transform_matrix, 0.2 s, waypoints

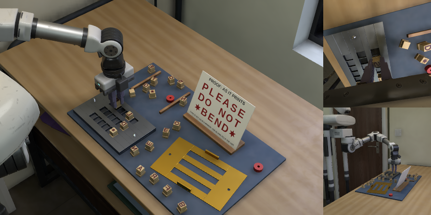R 669 56 49, -1 -1 -100, 98 -20 -1, 16. Base. Camera -46 -636 1036, 56 41 -72, 59 -81 0
matrix: 0.197 0.980 -0.008 0.669 0.980 -0.197 -0.010 0.056 -0.011 -0.005 -1.000 0.049; gripper: 0.016
base: 0.000 0.000 0.000

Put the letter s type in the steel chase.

matrix: 0.197 0.980 -0.008 0.669 0.980 -0.197 -0.011 0.056 -0.012 -0.006 -1.000 0.044; gripper: 0.000
